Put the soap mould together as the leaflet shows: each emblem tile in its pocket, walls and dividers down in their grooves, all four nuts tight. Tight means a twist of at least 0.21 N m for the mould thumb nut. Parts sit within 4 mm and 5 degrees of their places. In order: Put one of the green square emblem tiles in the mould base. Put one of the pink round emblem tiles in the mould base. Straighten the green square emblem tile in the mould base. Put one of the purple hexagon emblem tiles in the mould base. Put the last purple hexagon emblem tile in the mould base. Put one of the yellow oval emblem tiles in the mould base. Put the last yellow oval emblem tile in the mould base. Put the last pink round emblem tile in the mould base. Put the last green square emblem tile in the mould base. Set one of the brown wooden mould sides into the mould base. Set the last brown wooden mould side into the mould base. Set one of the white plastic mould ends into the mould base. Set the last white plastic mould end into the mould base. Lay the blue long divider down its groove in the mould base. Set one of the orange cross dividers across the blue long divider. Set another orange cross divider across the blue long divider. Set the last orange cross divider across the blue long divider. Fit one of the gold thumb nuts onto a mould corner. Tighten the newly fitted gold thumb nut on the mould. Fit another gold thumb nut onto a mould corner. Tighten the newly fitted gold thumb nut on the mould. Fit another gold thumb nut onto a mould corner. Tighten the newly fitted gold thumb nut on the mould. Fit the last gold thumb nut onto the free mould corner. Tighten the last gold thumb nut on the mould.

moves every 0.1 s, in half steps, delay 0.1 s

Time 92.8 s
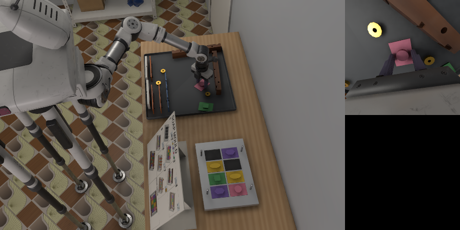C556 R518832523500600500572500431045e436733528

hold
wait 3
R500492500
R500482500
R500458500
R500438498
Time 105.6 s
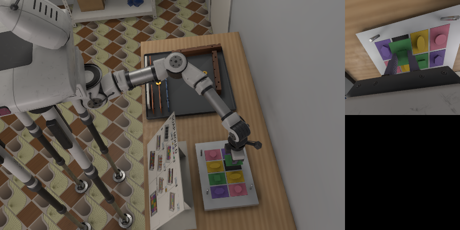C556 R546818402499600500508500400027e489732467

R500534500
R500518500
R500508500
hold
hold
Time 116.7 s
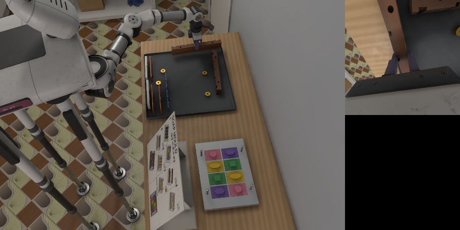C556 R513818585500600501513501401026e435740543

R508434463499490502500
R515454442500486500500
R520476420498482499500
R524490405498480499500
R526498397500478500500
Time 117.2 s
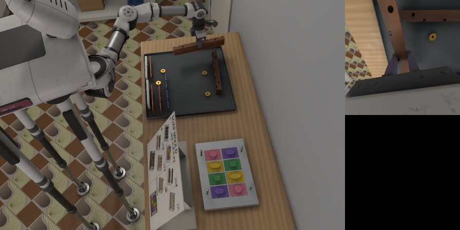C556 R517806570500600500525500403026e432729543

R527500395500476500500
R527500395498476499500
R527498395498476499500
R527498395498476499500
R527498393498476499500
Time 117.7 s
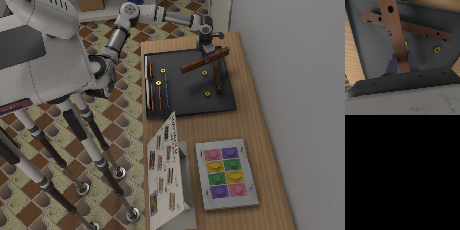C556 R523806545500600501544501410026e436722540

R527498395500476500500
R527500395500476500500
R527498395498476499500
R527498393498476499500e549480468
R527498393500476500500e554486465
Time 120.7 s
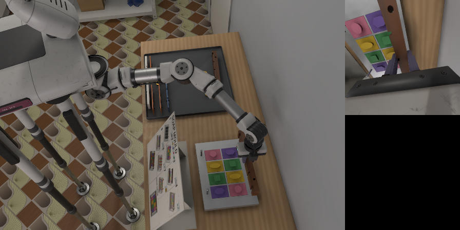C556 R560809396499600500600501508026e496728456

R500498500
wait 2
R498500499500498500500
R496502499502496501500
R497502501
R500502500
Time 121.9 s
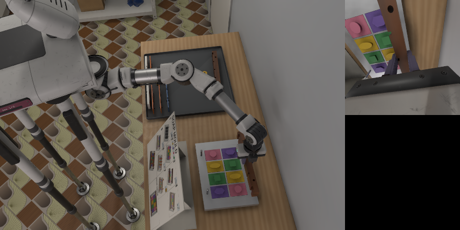C556 R559810396499600501600501509026e496729456

R500504500
hold
hold
hold
R499504502
R499510502
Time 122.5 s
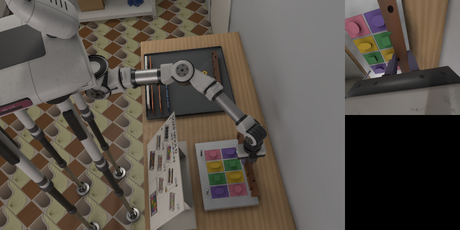C556 R559812396499600501600501509026e496730456

R499516502
R500518500
R500518500
R500518500
R500518500
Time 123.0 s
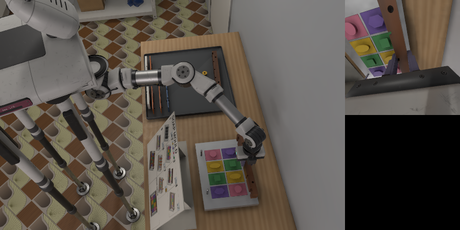C556 R559817396499600501600501509026e497732456

R500518500
R500520500
R500518500
R500514500
R500510500
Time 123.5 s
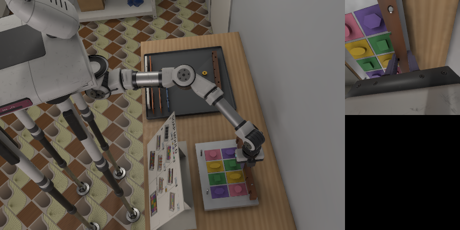C556 R559822396499600501600501509026e497735455

R500508500
hold
R500504500
R500504500
hold
hold
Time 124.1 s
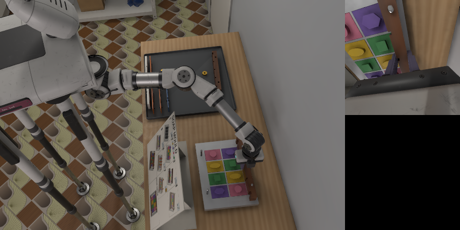C556 R559823396499600501600501509026e497737454

R500500500500500500500
hold
hold
hold
R500498500
hold
hold
hold
R500500500500500500514
R500500500500500500510
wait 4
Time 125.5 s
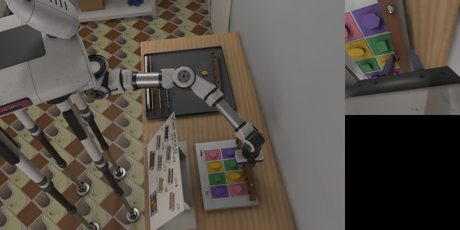C556 R559823396499600501600501509036e497736454

hold
R500494500
R498484499498502499500
R497466501
R498452506500500500503
R499452516
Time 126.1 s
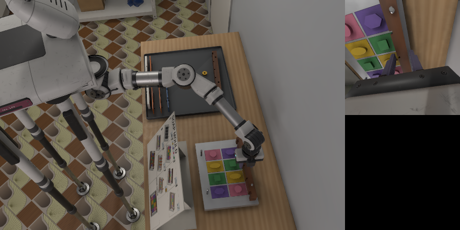C556 R559820396499600501600501508036e497734455

R496466530
R493482552
R490494573500502500500
R488498591
R487500601
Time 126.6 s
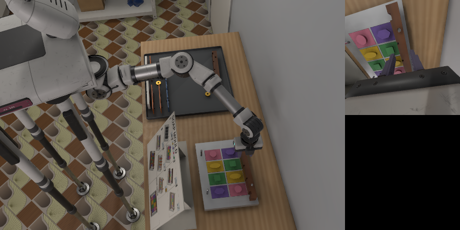C556 R558812407499600501600501508039e495727466

R486500605
R486500605499502502500
R486500605
R486500605500502500500
R485500607
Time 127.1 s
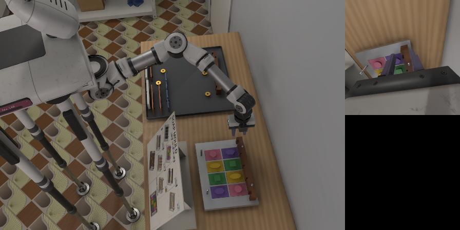C556 R554812435499600500600501507039e489721489

R486500605500502500500
R486500605
R486500605
R485500607500502500500
R483500606
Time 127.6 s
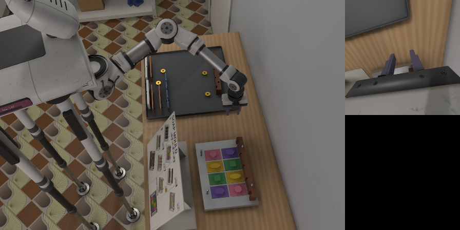C556 R550812463500600500600500506039e479719507

R486500605
R486500605
R486500605500502500500
R486500605
R486500605
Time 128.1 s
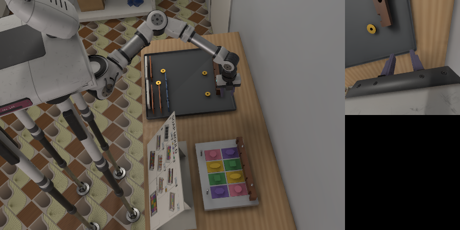C556 R546812491500600499600500504039e467719520

R483502606
R483502606500502500500
R484500604
R487498601502502501500
R487502595
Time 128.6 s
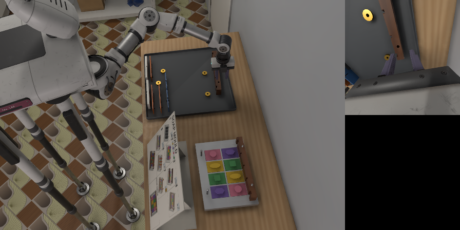C556 R542812520500600499600500503039e458721529

R487510582
R489520570
R494532551
R495540534
R498530518
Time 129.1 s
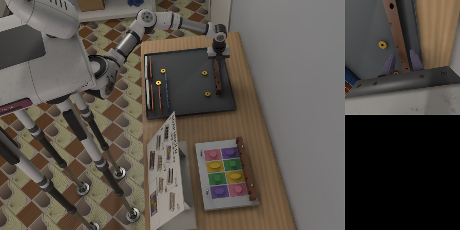C556 R539816540500600499600500502039e454727532

R499518508
hold
R500504500
hold
hold
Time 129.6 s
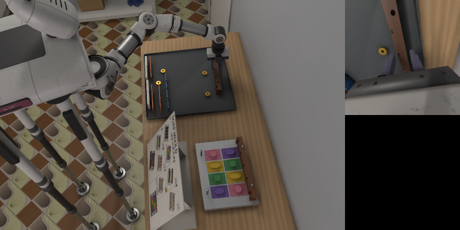C556 R539821543500600500600500502039e455730533

hold
R499508497501502498500
R497516497501504498500
R496526499
R498532499
R500526500
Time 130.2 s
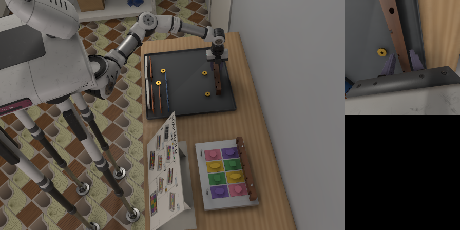C556 R539824542501600500600499500039e454732533

R502514501
hold
hold
R500500500500500500479
hold
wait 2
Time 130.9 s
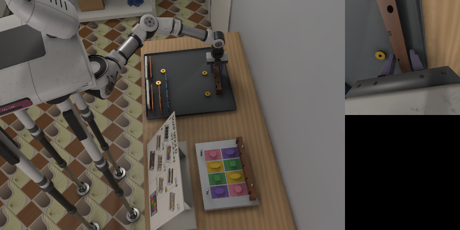C556 R539828542500600500600500500039e455734533

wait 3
R500500500500500500491
hold
hold
R500492500
R500482500
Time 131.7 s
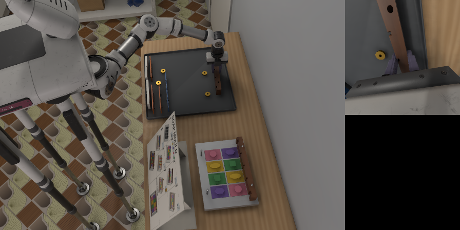C556 R539828542500600500600500500026e455734533

R500460500
R501438498
R499422496500504500500
R497420489500508500500
R496434475500514500500
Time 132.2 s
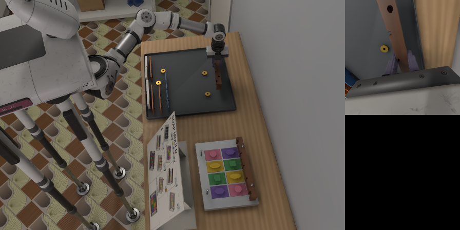C556 R539814542501600500600499498026e453727533

R493454464500520500500
R493474451499528502500
R492490442499534502500
R491498438500536500500
R489500437500536500500
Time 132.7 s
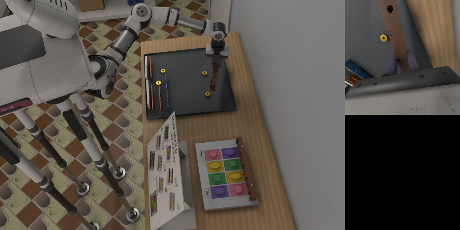C556 R537805529500600500597500474026e450719533

R488498435500536500500
R491498434500538500500
R490498435500538500500
R490498435499538502500
R490500435499536502500
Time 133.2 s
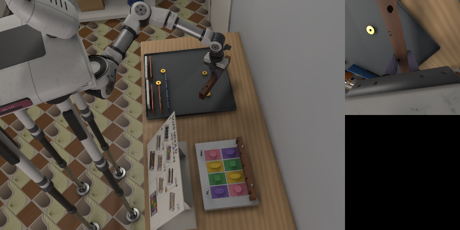C556 R534805512500600500582500443026e450716532

R490500435500536500500
R490498435500536500500
R488498435500538500500
R490498435500538500500
R490498435500536500500
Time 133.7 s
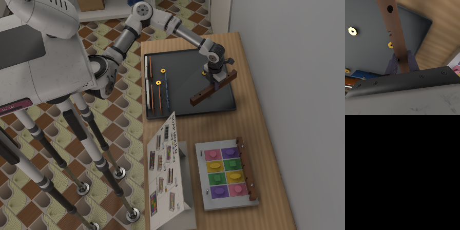C556 R531805495500600500557500418026e453715530

R490498435499536502500
R490500435499538502500
R489500437498538499500
R488500435498536499500
R490498435500536500500
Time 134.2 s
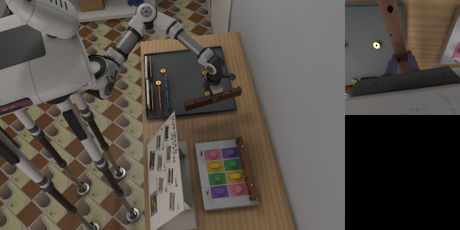C556 R528805478500600499525499403026e458715527

R490498435500538500500
R490498435500538500500
R490498435500536500500
R490498435500536500500
R488500435500536500500
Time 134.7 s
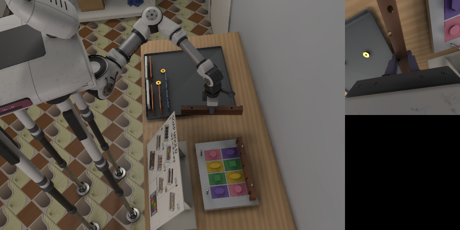C556 R525805462499600500494500400026e464716521

R488498435500538500500
R490498435500538500500
R490498435500536500500
R490500435500536500500
R490498435500538500500
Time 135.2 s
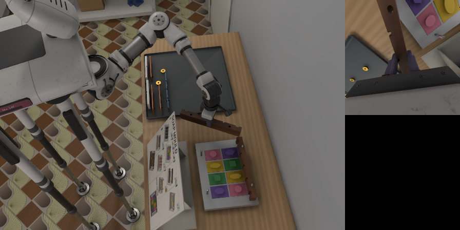C556 R522805443499600500457500410026e472717514

R490498435499538502500
R488498435499536502500
R488498435500536500500
R490498435500538500500
R490498435500538500500
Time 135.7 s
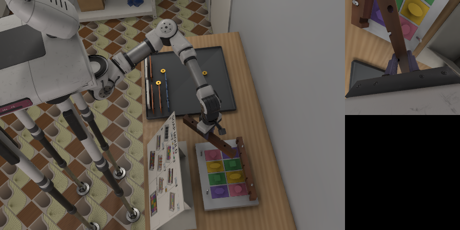C556 R520805427499600500431499428026e481720504

R490500435498536499500
R489498437498536499500
R489498437500538500500
R490498435500538500500
R490498435500536500500
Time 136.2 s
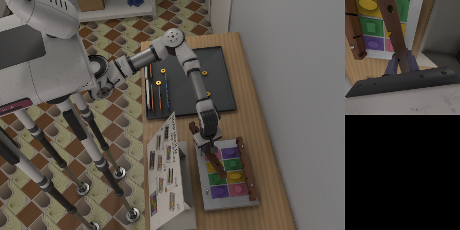C556 R517805408499600500408499460026e488722492

R489498439500534500500
R490498448500530500500
R494498456500524500500
R494502466498518499500
R497506478498512499500
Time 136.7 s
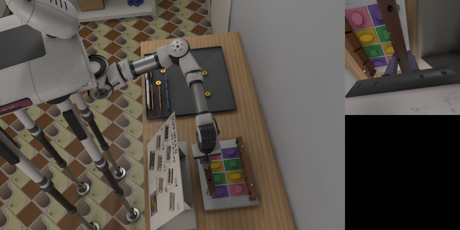C556 R514805394499600501401499487026e493725480

R497510489500508500500
R497510495
R499506497
R500502500
hold
